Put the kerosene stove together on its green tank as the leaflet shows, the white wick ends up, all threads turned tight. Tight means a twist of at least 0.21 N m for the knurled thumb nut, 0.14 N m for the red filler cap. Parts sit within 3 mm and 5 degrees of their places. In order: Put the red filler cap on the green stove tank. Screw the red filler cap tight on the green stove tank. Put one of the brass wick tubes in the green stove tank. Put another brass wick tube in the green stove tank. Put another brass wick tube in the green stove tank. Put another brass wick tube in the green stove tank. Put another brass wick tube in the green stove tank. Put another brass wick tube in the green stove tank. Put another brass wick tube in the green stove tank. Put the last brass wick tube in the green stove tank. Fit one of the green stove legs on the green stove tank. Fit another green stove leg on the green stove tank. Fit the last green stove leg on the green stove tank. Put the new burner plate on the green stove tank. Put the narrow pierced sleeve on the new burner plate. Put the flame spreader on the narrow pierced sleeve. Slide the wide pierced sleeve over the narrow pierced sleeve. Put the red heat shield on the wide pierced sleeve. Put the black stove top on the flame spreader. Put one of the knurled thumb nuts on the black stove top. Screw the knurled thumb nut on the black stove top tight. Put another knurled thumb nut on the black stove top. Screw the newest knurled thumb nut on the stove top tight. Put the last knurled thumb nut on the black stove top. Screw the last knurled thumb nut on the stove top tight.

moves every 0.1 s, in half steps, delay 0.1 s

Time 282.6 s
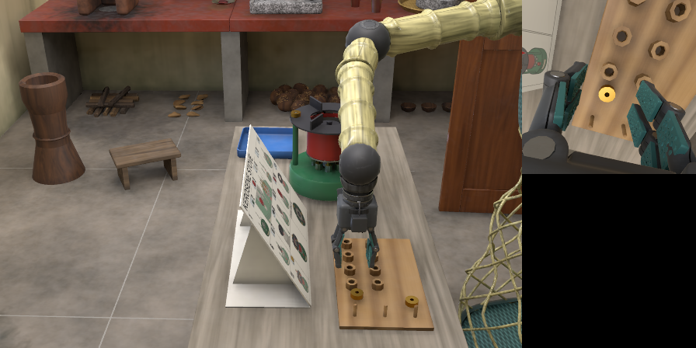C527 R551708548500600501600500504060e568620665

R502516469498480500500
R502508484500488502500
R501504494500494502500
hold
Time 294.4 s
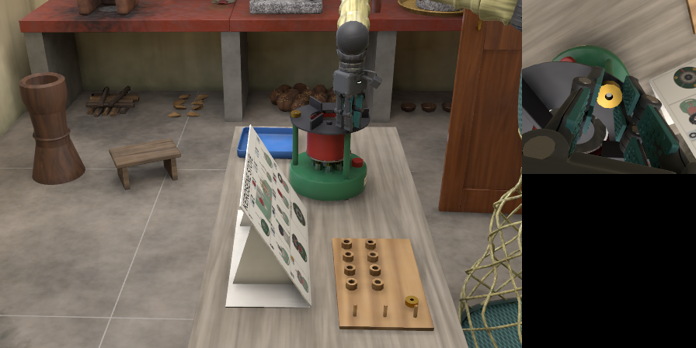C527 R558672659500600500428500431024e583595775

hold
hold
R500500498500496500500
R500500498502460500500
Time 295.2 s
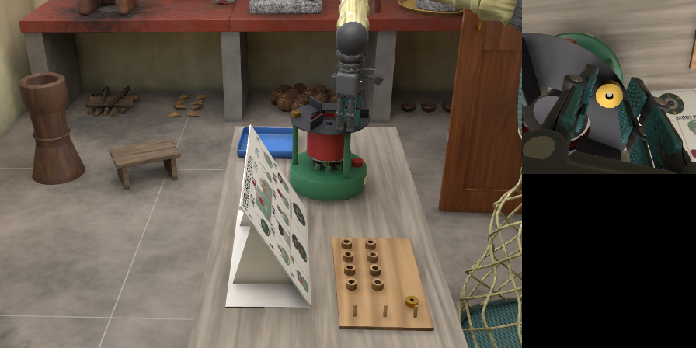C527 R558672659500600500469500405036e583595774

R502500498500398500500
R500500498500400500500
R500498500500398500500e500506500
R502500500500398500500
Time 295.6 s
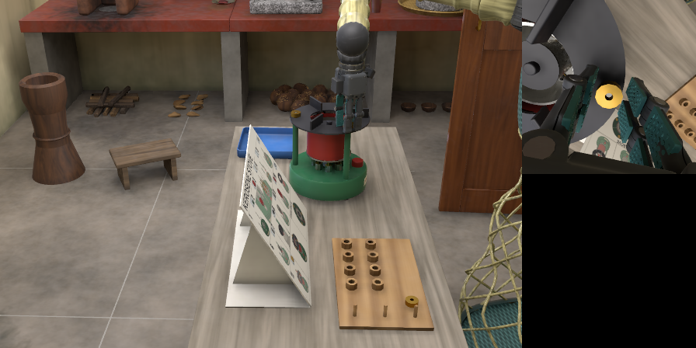C527 R558672658499600500545501411036e583595774

R502502500500398498500
R500500498500398498500e500502502
R500498498500398500500
R500498500500398500500e500506502
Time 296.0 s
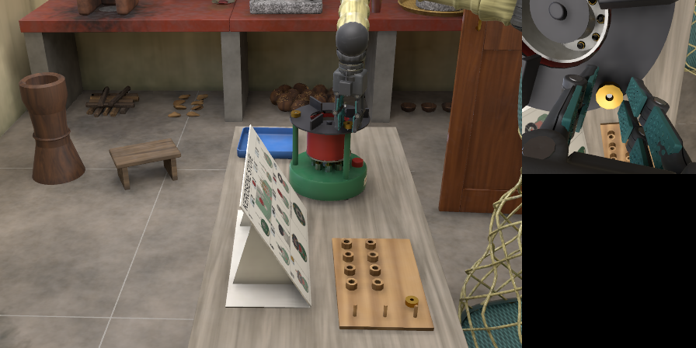C527 R558672658500600500595500469036e583596775

R502498500500398500500
R502502500500398500500
R500502498500398500500e500502502
R500500498500398500500
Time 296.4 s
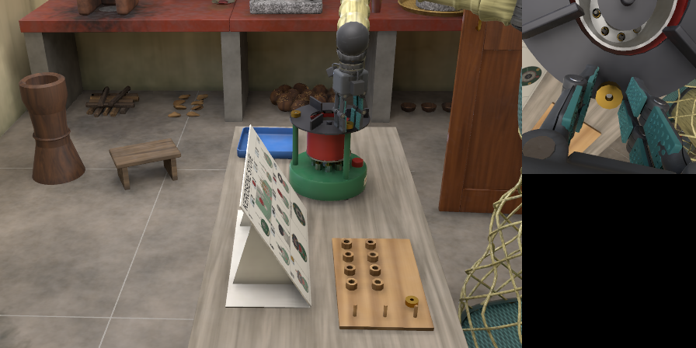C527 R558672659499600500585500553036e583597775

R502498500500398500500e500506500
R502498500500398500500
R500500500500398500500
R500500500500400500500e500504498
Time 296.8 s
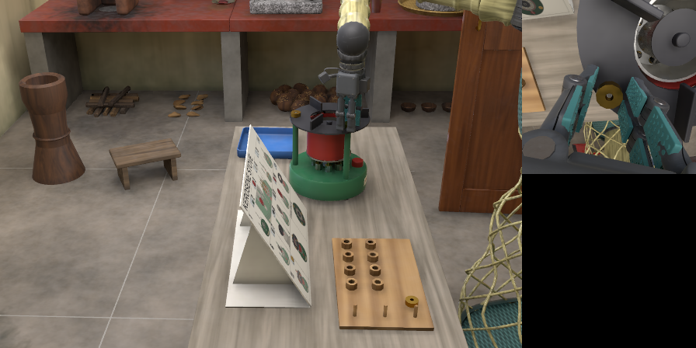C527 R558672659499600500532500595036e583598775

R500500498502398500500
R500500500502398500500e497508496
R500498500500398498500
R502500500500396498500
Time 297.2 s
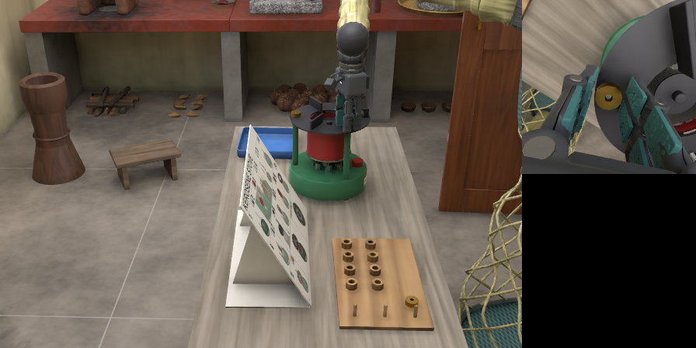C527 R558672658499600501457499590036e583598775

R502500498500396500500
R502500498500422500500e500504502
R500498500500464500500
R500500500
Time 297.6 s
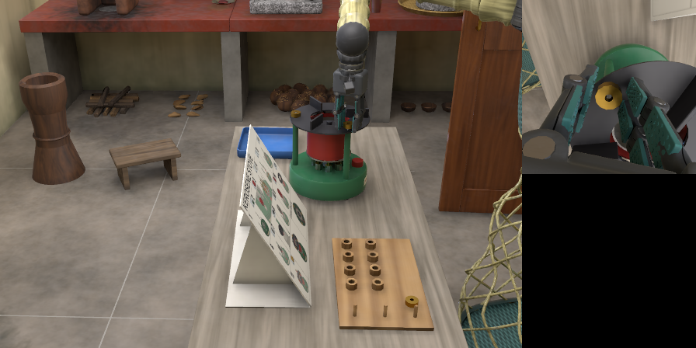C527 R558672658500600500408500540036e583598775

hold
hold
hold
R500498500500500500464
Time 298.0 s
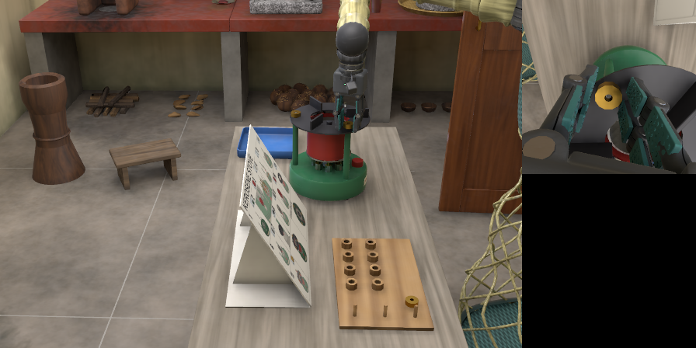C527 R558672658500600500407500536036e583599775

hold
hold
hold
hold
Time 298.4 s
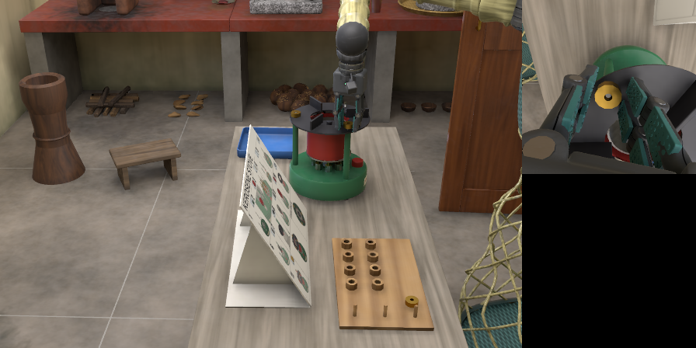C527 R558672659500600500407500536036e583599775

hold
hold
hold
R500500498500506500500
R500500498500544500500
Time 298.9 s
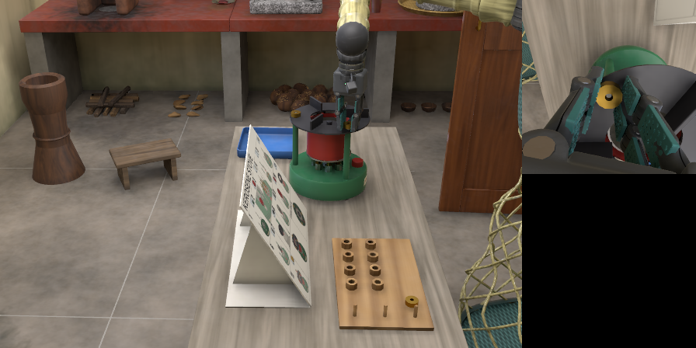C527 R558672659500600500407500536025e583599775

R500500498500582502500e500500500
R500500498500598502500
R500500498500602500500
R500500498500604500500e500496500
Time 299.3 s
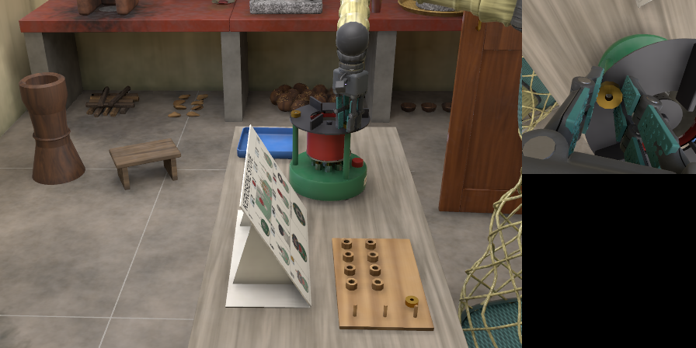C527 R558672659500600500436500577025e583598775

R500500498500604502500
R500500498500602502500e500500500
R500500498500602500500
R500500498500602500500e500502500
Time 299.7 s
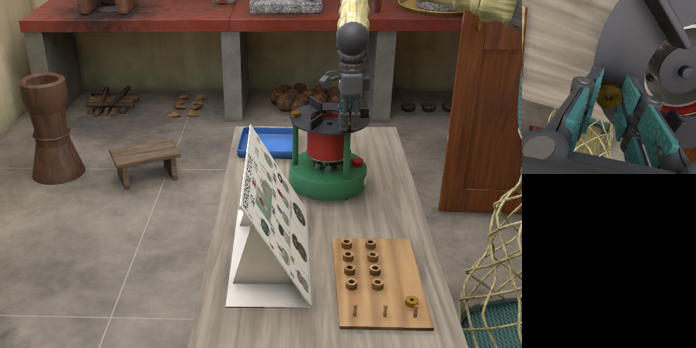C527 R558672659500600500510500599025e583598775

R500500498502602500500
R500500498500602500500
R500500498500602502500e500500500
R500500498502602500500
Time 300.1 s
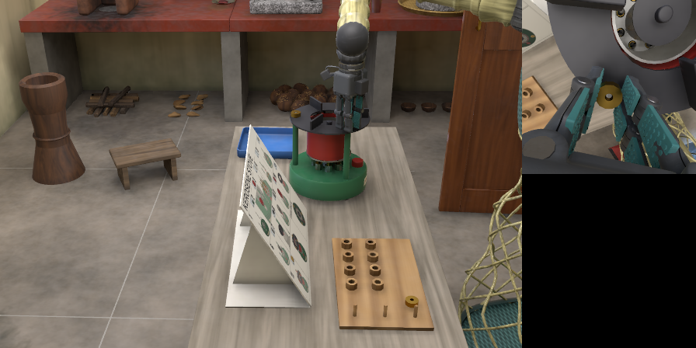C527 R558672658500600500583500556025e583597775

R500500498500602500500
R499500496500600502500e497500496
R499500496500602502500
R499500496500602500500
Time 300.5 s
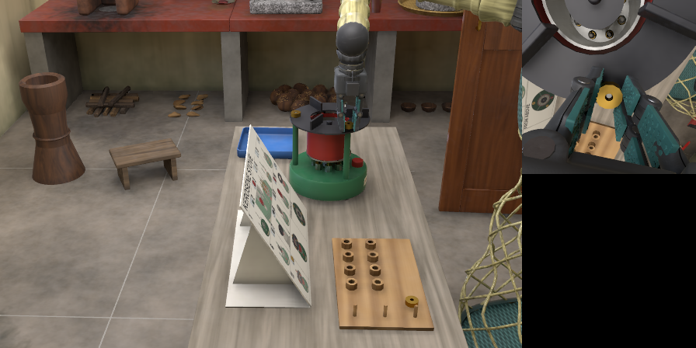C527 R558672658500600501600500491025e583597774

R499500496500602502500e500498502
R499500496500602502500
R499500496500602502500e500498502
R499500496500602502500
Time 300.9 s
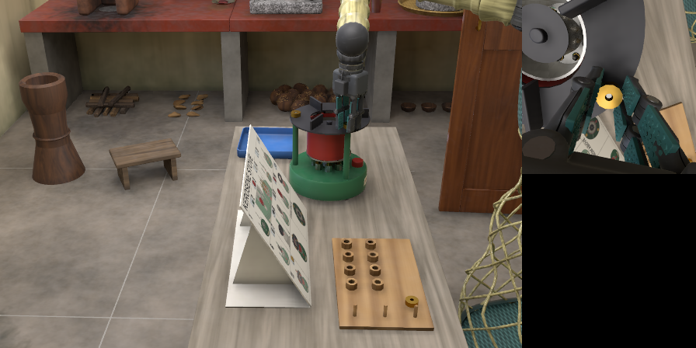C527 R558673658500600500565500424025e583596774

R499500496500602502500e500498502
R499500496500602502500
R499500496500602502500e497502496
R499500496500602502500
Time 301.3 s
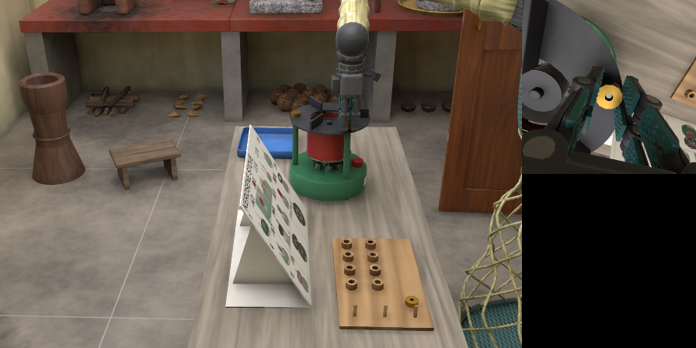C527 R558673658500600500493500400025e583595774

R499500496500602500500
R499500496500576500500
R499500496500534502500
hold
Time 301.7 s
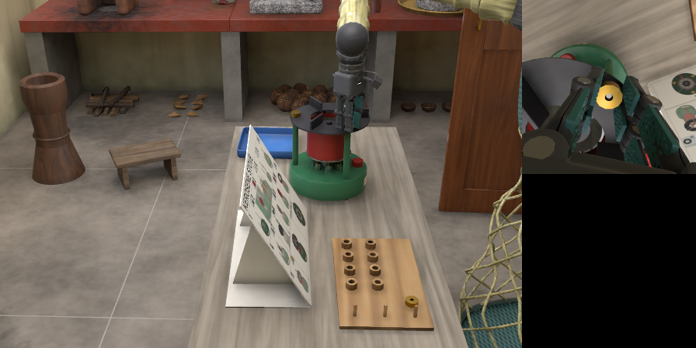C527 R558673658500600500430500429025e583595774

hold
R500500498500500500500
hold
hold
hold
R500500500500500500500
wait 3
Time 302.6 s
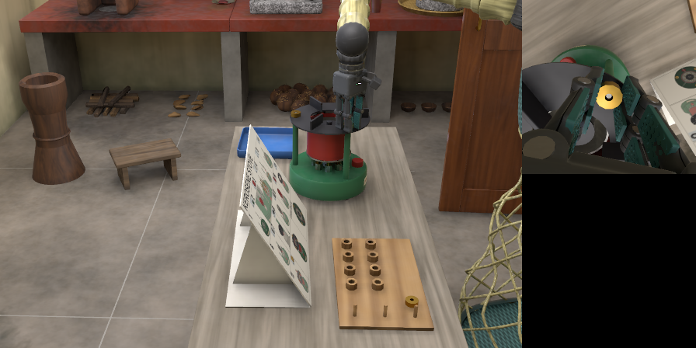C527 R558673658500600500427500432025e583594774

R500500498500500500511
hold
hold
hold
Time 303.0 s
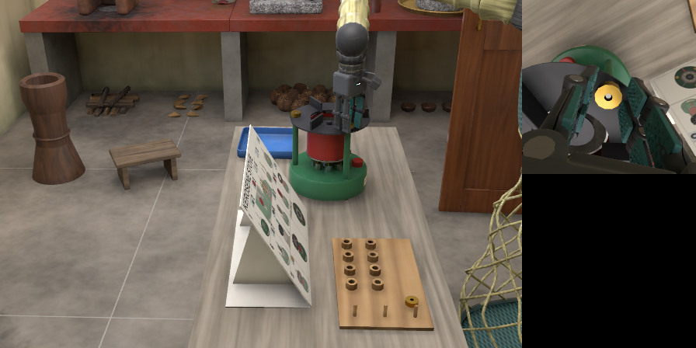C527 R558673658500600500427500432036e583594774

R502498500500498500500
R502500498500472500500
R499500496500436500500
R499500496500416500500e497506496
R502498498500406500500
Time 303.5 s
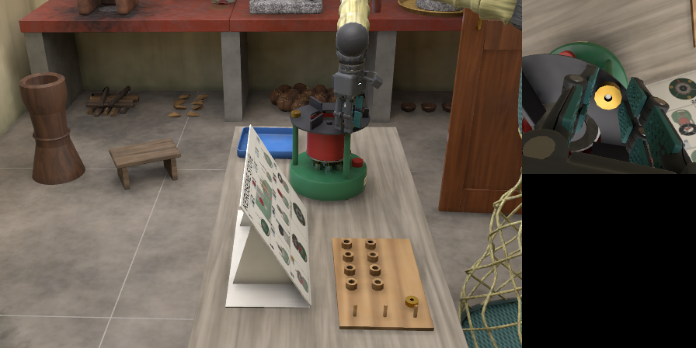C527 R558673658500600500445500417036e583594774

R502500500500400500500
R500498500500398500500e500502500
R500500498500398500500
R500500498500398500500
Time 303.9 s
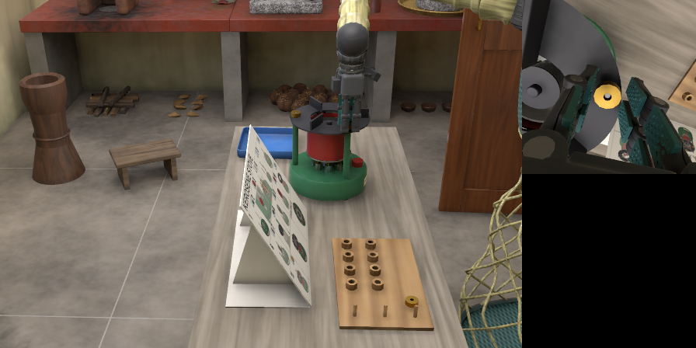C527 R558673658500600500516500401036e583595774

R500500500500398500500e500506502
R502498500500398500500
R502500500500396500500
R500500500500398500500e500504500
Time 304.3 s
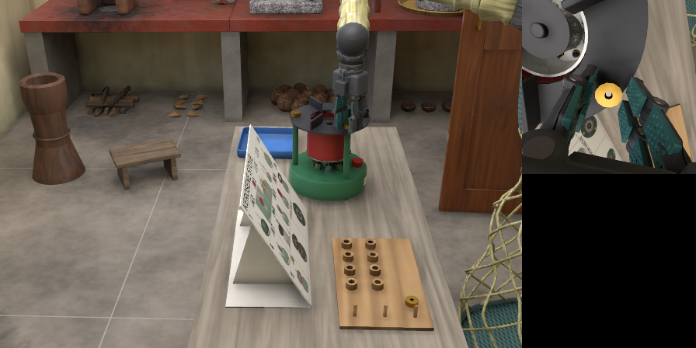C527 R558673658499600500581501441036e583595774

R500500498500398498500
R500500500500398498500e500506500
R502500500500398500500
R502500500500398500500
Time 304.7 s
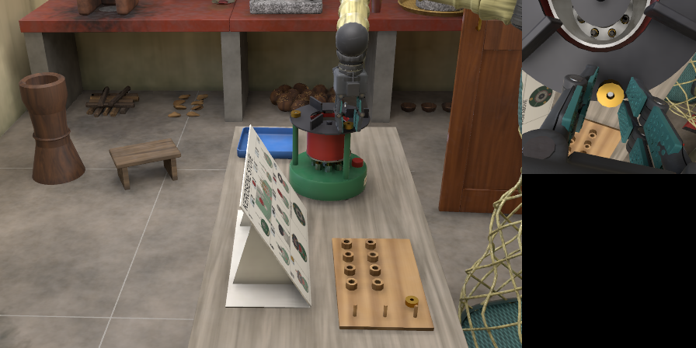C527 R558673658500600500599500515036e583596774

R500498498500398500500e500502502
R500500498500398500500
R500500500500398500500e500504502
R500500500500398500500
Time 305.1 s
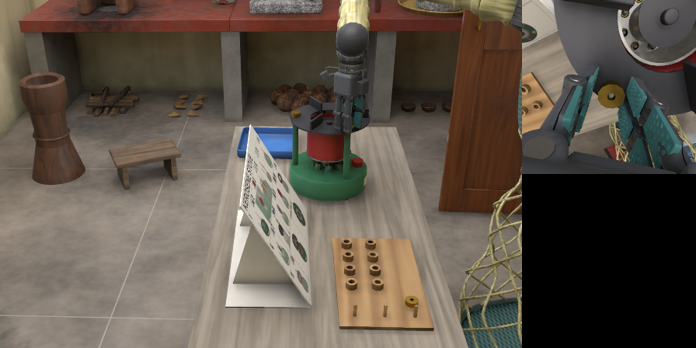C527 R558673658500600500560500580036e583596774

R502500500500398500500e500504502
R502500498500398500500
R500500498500398500500e500502502
R500498500500398500500
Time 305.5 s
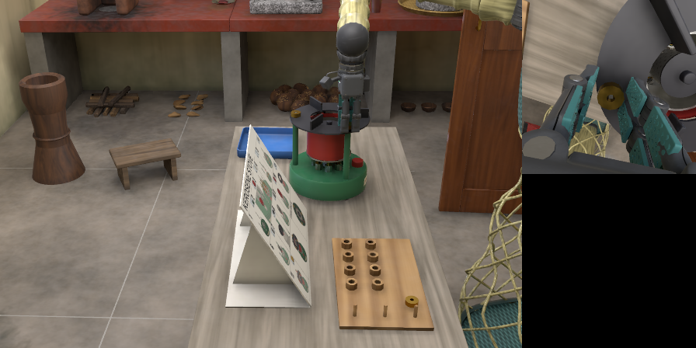C527 R558673658500600500485500599036e583597774

R502498500500398500500e500504500
R502498500500398500500
R500500500500402500500
R500500498500436500500e497506496
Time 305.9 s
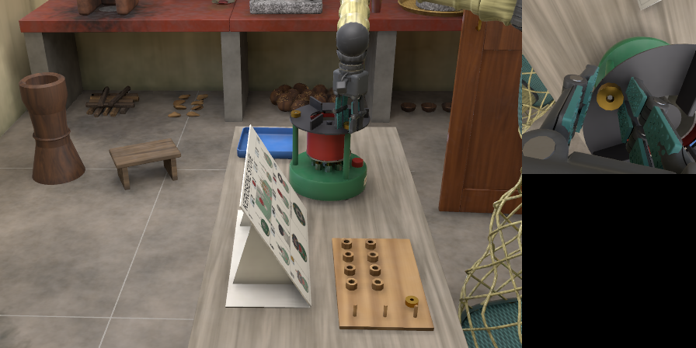C527 R558673658500600500420500560036e583597775

hold
hold
R500500500500500500500
hold
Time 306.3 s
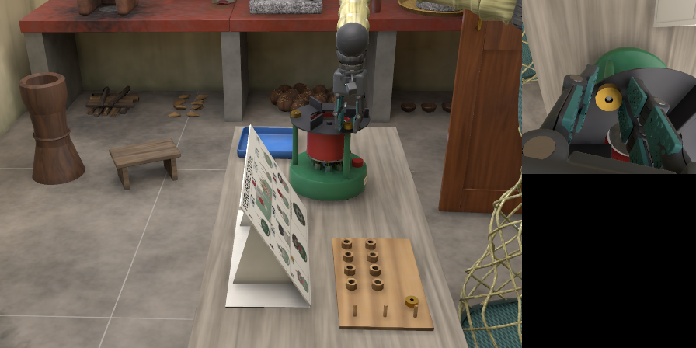C527 R558673658500600500406500535036e583598774

hold
R502500500500500500464
hold
hold
hold
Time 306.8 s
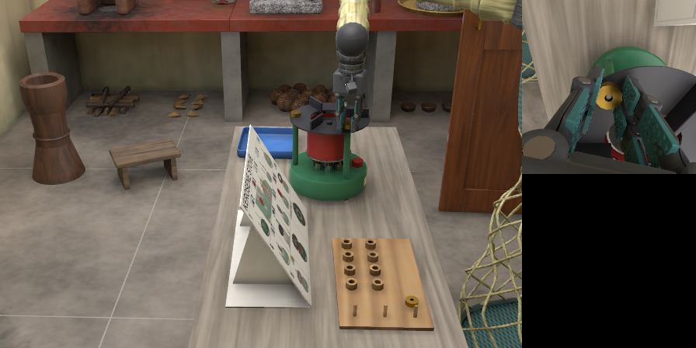C527 R558673658500600500406500535024e583598775

R501500496500506500500
R501500496500540500500
R501500496500578500500
R501500496500598502500e500498498
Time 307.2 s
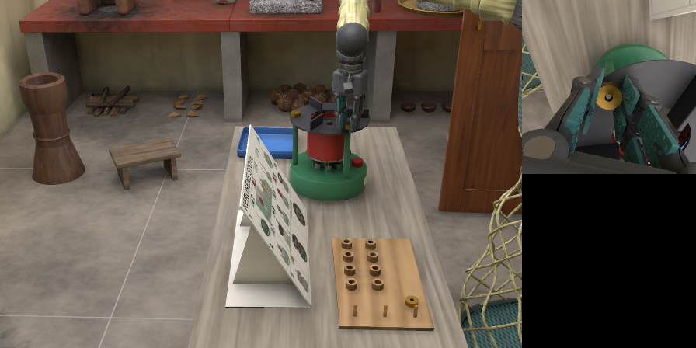C527 R558673658500600500416500554024e583598775

R501500496500604502500
R501500496500604500500e500498500
R501500496500602500500
R501500496500602500500e497504496
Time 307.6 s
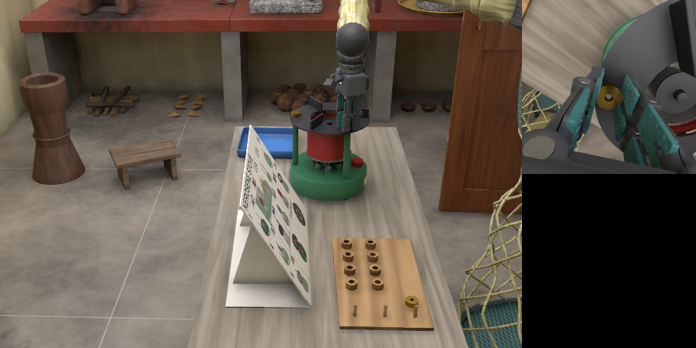C527 R558673658500600500487500599024e583597774

R501500496500604500500
R501500496500604500500
R501500496500604500500e500498498
R501500496500604500500
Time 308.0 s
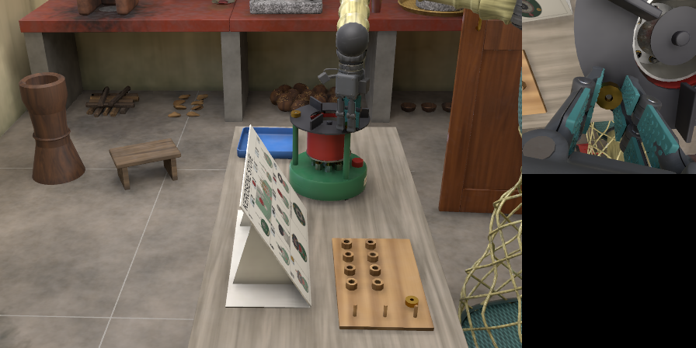C527 R558673659500600500553500585024e583596774

R501500496500604500500e500500498
R501500494500604500500
R501500494500604500500e497500496
R501500494500604500500
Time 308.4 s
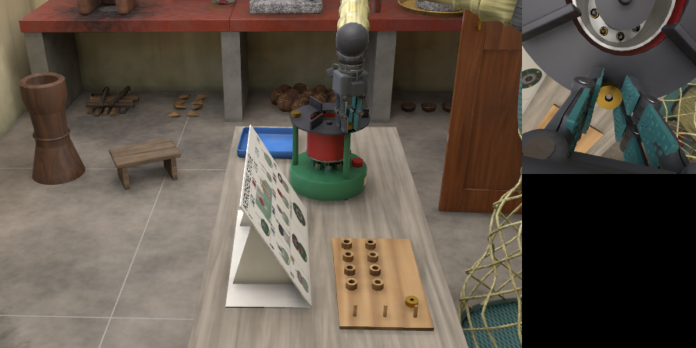C527 R558673659500600500597500523024e583596774

R499500496500602500500e500500500
R499500496500604500500
R499500494500604502500e497502496
R499500494500604502500
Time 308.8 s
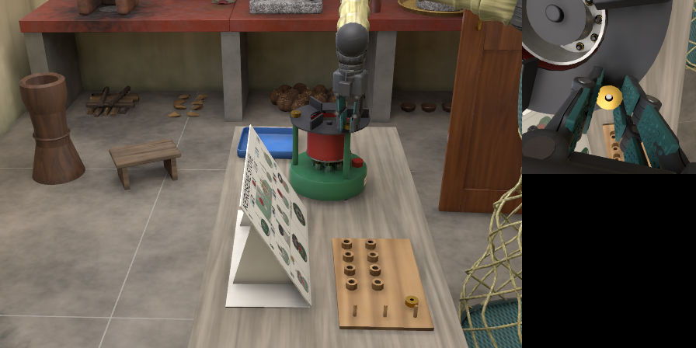C527 R558673659500600500585500448024e583596774

R499500496500604500500
R499500496500602500500e500496500
R499500496500604502500
R499500496500604502500e500498500
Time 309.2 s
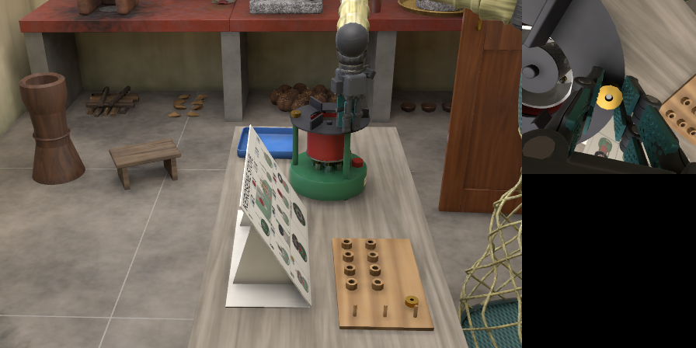C527 R558673658500600500525500403024e583595774

R499500496500604502500
R499500496500604502500e497502496
R499500496500604502500
R499500496500582500500
